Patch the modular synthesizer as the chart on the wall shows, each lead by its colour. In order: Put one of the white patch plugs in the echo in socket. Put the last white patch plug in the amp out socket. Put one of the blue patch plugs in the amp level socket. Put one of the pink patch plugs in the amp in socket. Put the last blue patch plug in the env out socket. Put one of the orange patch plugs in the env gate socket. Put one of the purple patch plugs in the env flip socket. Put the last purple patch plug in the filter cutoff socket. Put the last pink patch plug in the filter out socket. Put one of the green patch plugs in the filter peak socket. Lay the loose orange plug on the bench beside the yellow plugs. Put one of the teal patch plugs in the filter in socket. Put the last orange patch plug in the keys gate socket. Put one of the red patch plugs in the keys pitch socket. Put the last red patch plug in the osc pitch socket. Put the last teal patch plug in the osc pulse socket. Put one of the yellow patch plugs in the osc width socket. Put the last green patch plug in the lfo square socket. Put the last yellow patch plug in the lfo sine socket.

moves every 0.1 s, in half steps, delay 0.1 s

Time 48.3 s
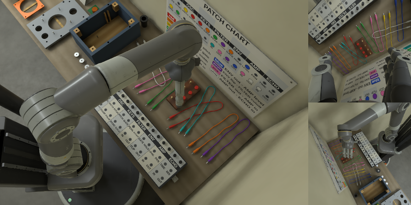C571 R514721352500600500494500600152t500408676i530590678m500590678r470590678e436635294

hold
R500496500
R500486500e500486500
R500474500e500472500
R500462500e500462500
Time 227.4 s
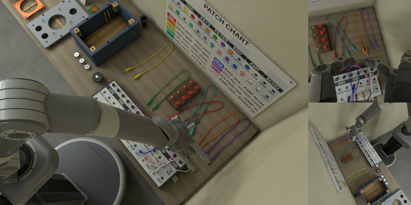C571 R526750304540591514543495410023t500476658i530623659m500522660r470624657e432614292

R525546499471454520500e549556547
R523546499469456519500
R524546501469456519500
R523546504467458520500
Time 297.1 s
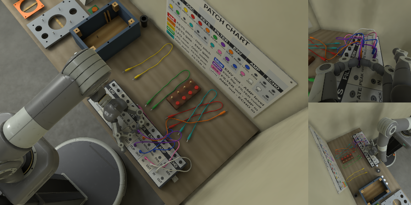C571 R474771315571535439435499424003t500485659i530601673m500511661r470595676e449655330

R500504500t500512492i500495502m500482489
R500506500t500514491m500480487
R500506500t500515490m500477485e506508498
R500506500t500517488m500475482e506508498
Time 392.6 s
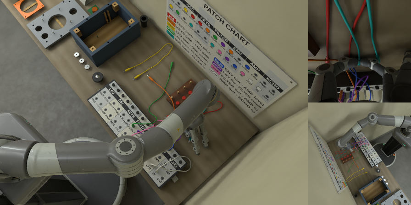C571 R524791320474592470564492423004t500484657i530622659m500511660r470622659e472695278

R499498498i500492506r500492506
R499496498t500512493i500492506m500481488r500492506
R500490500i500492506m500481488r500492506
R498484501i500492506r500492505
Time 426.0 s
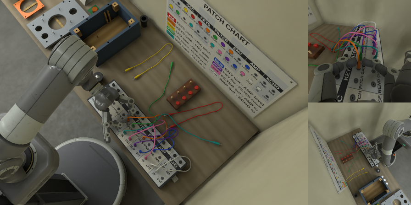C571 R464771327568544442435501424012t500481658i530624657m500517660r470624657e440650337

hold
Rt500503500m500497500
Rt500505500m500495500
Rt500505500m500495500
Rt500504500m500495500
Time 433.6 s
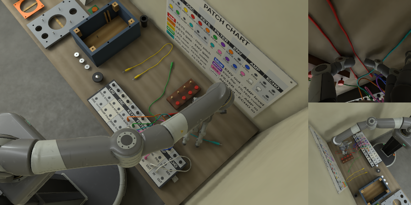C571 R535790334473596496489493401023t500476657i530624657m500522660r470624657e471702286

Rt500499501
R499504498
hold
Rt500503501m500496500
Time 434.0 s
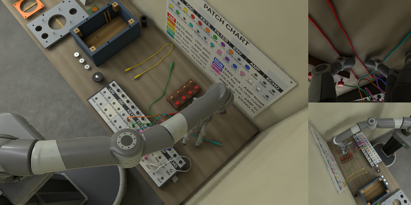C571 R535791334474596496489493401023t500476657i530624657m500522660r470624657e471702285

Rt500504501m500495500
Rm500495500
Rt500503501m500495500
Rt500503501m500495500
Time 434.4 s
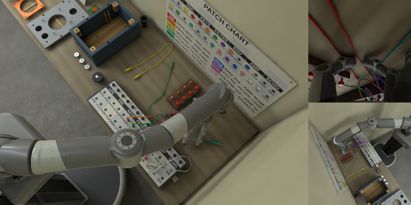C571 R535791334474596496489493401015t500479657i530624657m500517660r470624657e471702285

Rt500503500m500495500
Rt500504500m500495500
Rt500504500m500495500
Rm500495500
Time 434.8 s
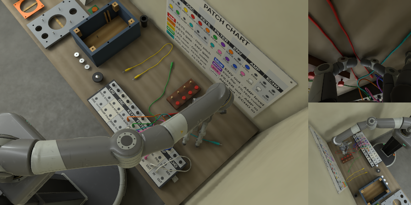C571 R535791334474596496489493401007t500482657i530624657m500512660r470624657e471702285

Rt500504501m500495500
R499502498t500504501m500495500
R499500498t500504501m500495500
R499494498t500504500
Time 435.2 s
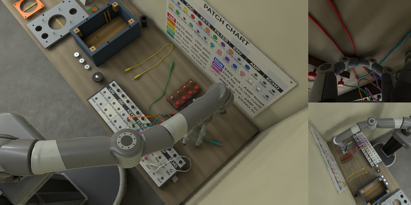C571 R535791334474596496489493401000t500486658i530624657m500507661r470624657e471702285

R500486500t500505500
R500476500t500506499
R498466501t500501499m500497498
R500460500t500505496i500498503m500489493r500498502
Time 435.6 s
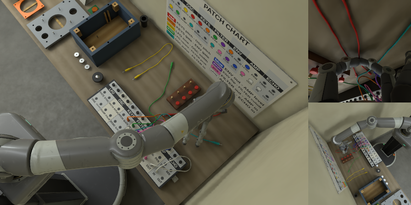C571 R535787333474596496489493401000t500489659i530624657m500507662r470624657e471700285

R500462500t500509493i500495504m500482488r500493506
R500466500t500513491i500493506m500478484
R498480501i500492506m500478485r500492506
R500492500i500492506r500492506
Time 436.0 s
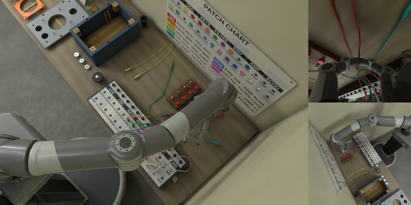C571 R535779334474596496489493401000t500488659i530619661m500506662r470618662e472695283

Ri500492506r500492506
Ri500492505r500492505
Ri500492505r500492505
Ri500492505r500492505
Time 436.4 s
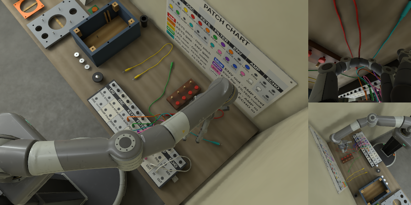C571 R535779334474596496489493401000t500488659i530609668m500506662r470608670e472694283

R503500501i500492505r500492505
R516500507i500492504r500494503
R528498510i500492504r500497501
R529494512r500498500
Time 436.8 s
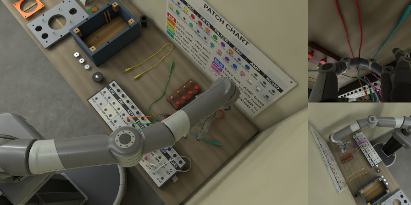C571 R537778334473596496489493401000t500488659i530599674m500506662r470599675e472695286

R518490508r500497501
R497488499499498498500i500498501r500496502e505502485
R482484492499496498500
R475482486501494497500
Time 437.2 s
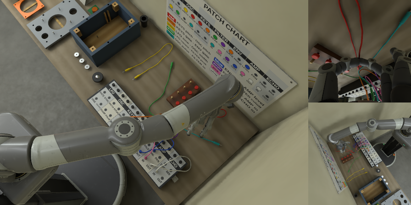C571 R539777336474596495490493401000t500488659i530595676m500506662r470596676e470698294

R467480487502494499500
R458478487502492499500
R450468483504484499500
R442460478507470497500
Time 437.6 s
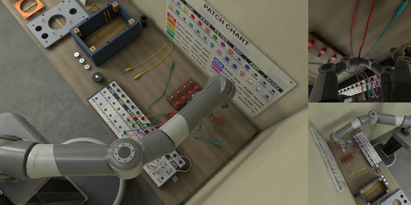C571 R532772333476597495495494400000t500488659i530595676m500506662r470595677e472692276

R440450479509458496500e486470411
R460434486510450494500e487472434
R484424493510446494500e492478464
R507442495510444494500
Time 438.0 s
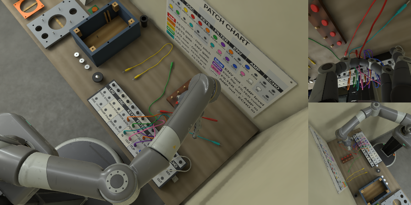C571 R521759328484599495530500404000t500488659i530595676m500506662r470595677e469684258

R519468494512442493500
R530488490512442493500
R536498488510442494500
R540502488512444491500
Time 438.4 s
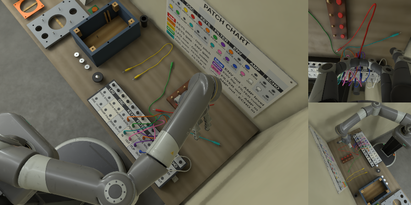C571 R526752327491600498568505427000t500488659i530595676m500506662r470595677e468686253

R540502488512444491500
R542500486512444491500
R542500486512444491500
R542500486513444488500e499544498
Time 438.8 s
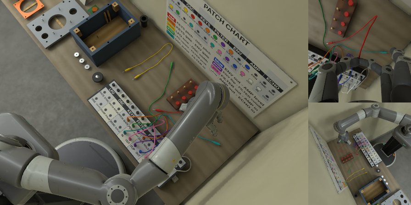C571 R536753324497600504593505464000t500488659i530595676m500506662r470595677e468694252

R540500486513442488500e498544501
R542500486512442491500e497538508
R542500487512444491500
R539502489511446489500
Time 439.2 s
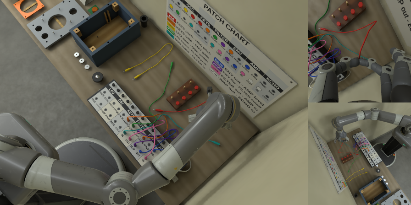C571 R544752321500599512600500502000t500488659i530595676m500506662r470595677e468703253

R535500490511450489500
R525506492508462493500
R517518495504476494500
R506542504501488497500
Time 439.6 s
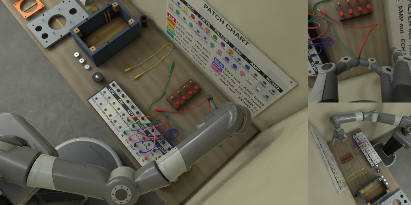C571 R552754319500598520591492540000t500488659i530595676m500506662r470595677e468706257

R495560515e493542509
R484560535
R475548551
R471542561
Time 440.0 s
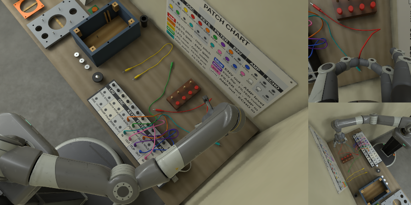C571 R550766324499598520590492543000t500488659i530595676m500506662r470595677e468713259

R469544564
R472554559
R475560551
R480558542502500499500
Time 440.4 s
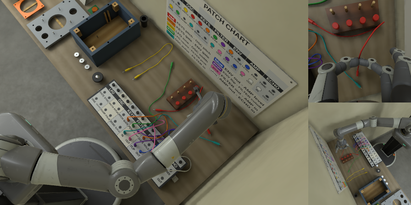C571 R544777338499598520590492543000t500488659i530595676m500506662r470595677e467719263

R485550532e496516506
R490532517e499500498
R496512506e500494496
R499502503e501496497
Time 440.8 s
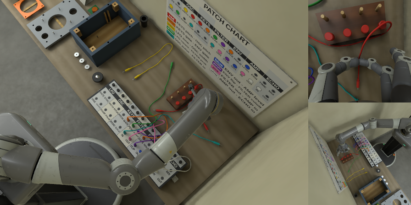C571 R541786344500598520590491543000t500488659i530595676m500506662r470595677e466722265

hold
hold
hold
hold
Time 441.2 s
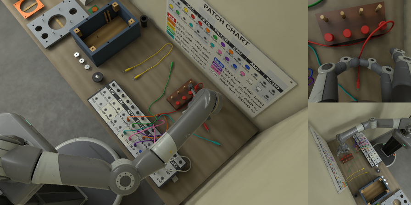C571 R541787344500598521590491543000t500488659i530595676m500506662r470595677e466722265

hold
R503500497500510500500
R505500496500520500500
R507500497500528500500
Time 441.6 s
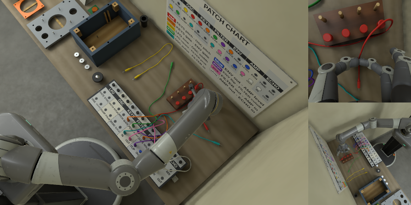C571 R541787343501598521592491538000t500488659i530595676m500506662r470595677e466722265

R507500497500532500500
R507500497500534500500
R507500495500534500500
R509500494500534500500e498502494
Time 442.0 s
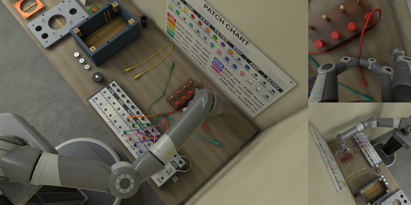C571 R543787343506598520599491514000t500488659i530595676m500506662r470595677e466721263

R509500496500532500500
R506500498500526500500
R505500496499520498500
R504498499
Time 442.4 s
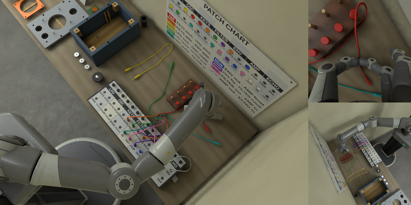C571 R545787342510598518599491491000t500488659i530595676m500506662r470595677e466720262

R500498500500502500500
hold
hold
hold
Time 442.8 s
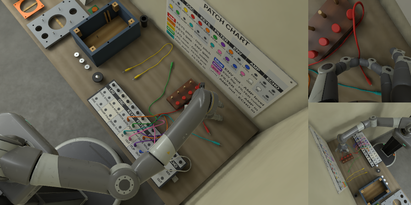C571 R545786342511598517599491488000t500488659i530595676m500506662r470595677e466720261

R501500502e505478496
Re512452493
Re511444489
Re510444494
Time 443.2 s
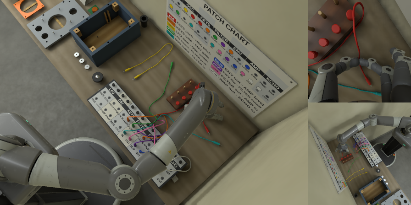C571 R545787342511598517599491489000t500488659i530595676m500506662r470595677e467715260

Re510440498
Re507442501
R498500501e507442506
Re506442510
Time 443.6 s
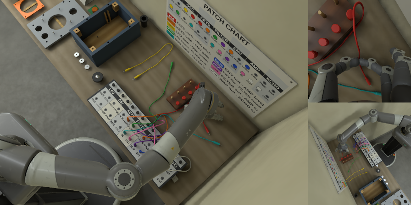C571 R545787342511598517599491489000t500488659i530595676m500506662r470595677e470702260

Re505446513
hold
hold
hold
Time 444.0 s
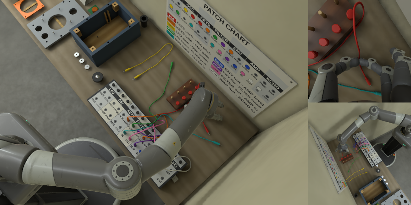C571 R545787342511598517599491489000t500488659i530595676m500506662r470595677e471692262

hold
hold
hold
R499500498
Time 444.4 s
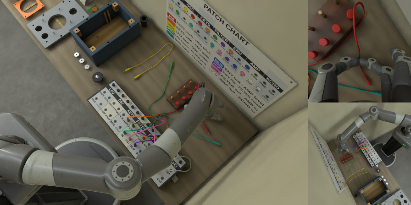C571 R545787342511598517599491489000t500488659i530595676m500506662r470595677e471692262

Re499400552
Re492330615
Re488360610
Re485404588
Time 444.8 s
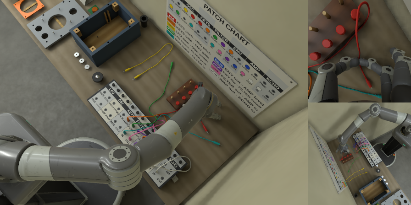C571 R543788343509598517599492491000t500488659i530595676m500506662r470597675e471680270

Re488446563
Rt500511492i500499500m500480486r500498501
R499502498t500508495i500496502m500486491r500496501
Rt500506496i500497501m500488493r500497501
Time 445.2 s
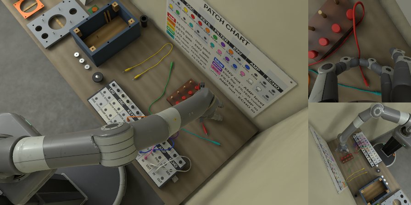C571 R545786342511598518599491489000t500488659i530594677m500506662r470594677e468666283

Ri500499500r500499500
Ri500502499r500502499
hold
Ri500502499r500502499
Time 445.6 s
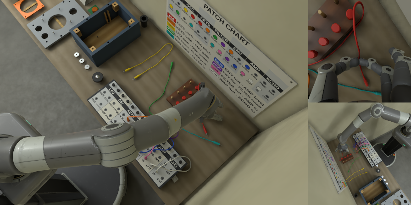C571 R545787342511598518599491489000t500488659i530593677m500506662r470593677e468666283

Rt500504496i500508496m500493494r500508496
Rt500497498i500520489m500503497r500517491
Rt500492499i500522487m500511498r500522487
Rt500491500i500521486m500513499r500517489
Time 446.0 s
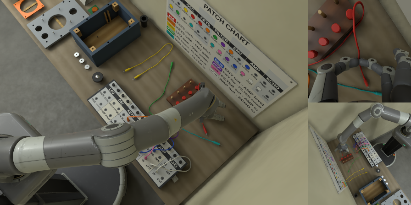C571 R545787342511598518599491489000t500487658i530607670m500508660r470605671e468666283

Ri500514489m500509500r500513490
Rt500497500r500509493
hold
R500496500r500504497
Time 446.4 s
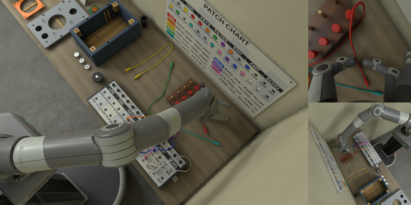C571 R545787342511598518599491489016t500479658i530624658m500518660r470622659e468666283

R500474500
R499448498e497480475
R501434491488490498500e496480478
R505434481473478498500e494484500
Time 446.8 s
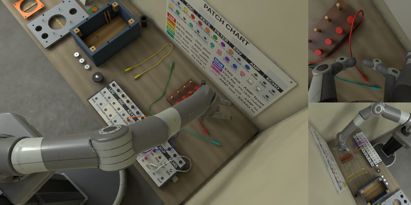C571 R545779341511598516599490490016t500479658i530624657m500518660r470625657e468664280

R508442477462468496500e496492517
R507454474455462494500e496492532
R509474464452460493500
R510494460452460493500
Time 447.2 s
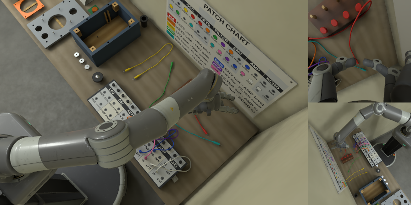C571 R547768336514599495598487514016t500479658i530624657m500519660r470625657e467661282

R509508464459466495500
R508514471468472496500
R504512483481484497500
hold
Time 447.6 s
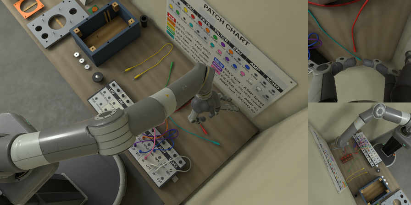C571 R549769327523592470590492543016t500479658i530624657m500519660r470625657e466661290

hold
hold
R499518492500496500500
R498538484500492500500
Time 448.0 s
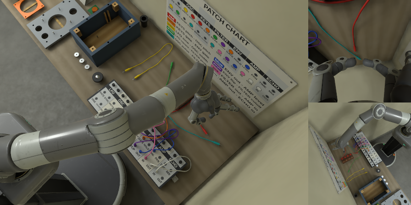C571 R549769327524592469589492545016t500479658i530624657m500519660r470625657e466661291

R499552477500492500500
R501558476499490498500
R499560477499488498500
R498556479500490500500
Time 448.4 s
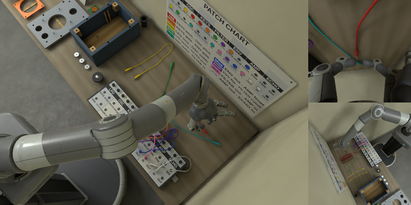C571 R549780323526592470586492550016t500479658i530624657m500519660r470625657e468665288

R499542486500494500500
R499528492
R499518496
R499512498
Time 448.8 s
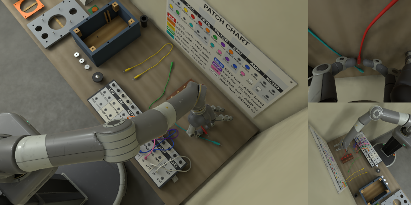C571 R549790319527592471584492554016t500479658i530624657m500519660r470625657e469669286

hold
hold
hold
Rt500504501m500495500
hold
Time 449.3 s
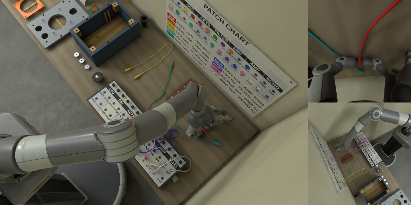C571 R549790319527592471584492554016t500480657i530624657m500518660r470625657e469670286

Rt500504501
Rt500504500m500495500
hold
Rt500503500m500495500
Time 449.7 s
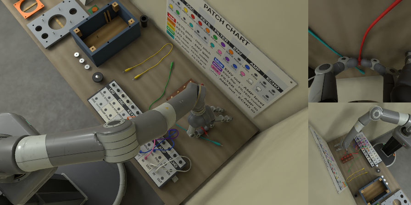C571 R549790319527592471584492554005t500484657i530624657m500512660r470625657e469670286

Rt500501500i500500501m500497499r500499501
Rt500502499i500497503m500495497r500496504
Rt500503499i500495505m500495497r500494505
R500500500i500493505m500494497
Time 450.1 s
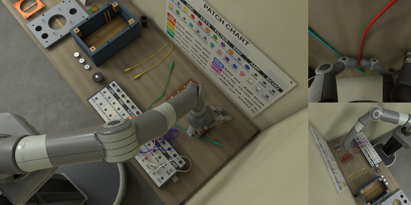C571 R549790319527592471584492554004t500484657i530623658m500511660r470623659e469670286

R500494500t500503499i500495504
R500486500t500504498i500495503m500493496r500495504
R500478500t500505497i500493505m500492496r500493505
R502474499i500492506m500491495r500492506
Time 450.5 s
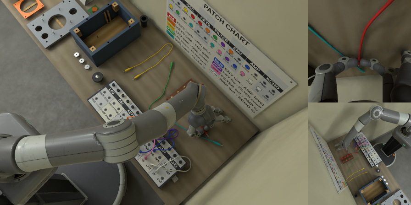C571 R549788319528592471584492554004t500484658i530616663m500511660r470617664e469669286

R500474500t500506497i500492505r500492505
R500472500i500492505r500492505
R500478500i500492505r500492505
R500490500i500492505r500492505
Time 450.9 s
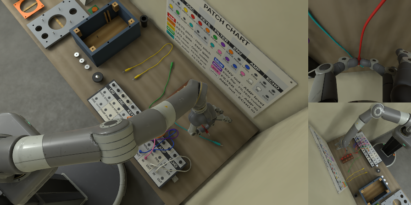C571 R549783319528592471584492554004t500484658i530608669m500511660r470608670e468665285

Ri500492504r500493504
Ri500493503
Ri500495502r500497501
R498492501t500508496m500487493
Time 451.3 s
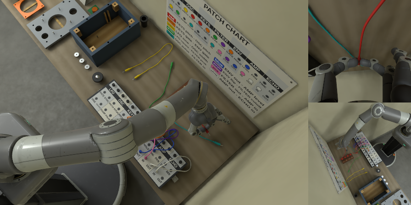C571 R549782319528592471584492554004t500484658i530597675m500511660r470599675e468664285

R498482501t500509495m500486492r500498501
R493460503499504496500r500497501
R482436509497508493500i500499501
R466420518494520485500t500510494m500484491
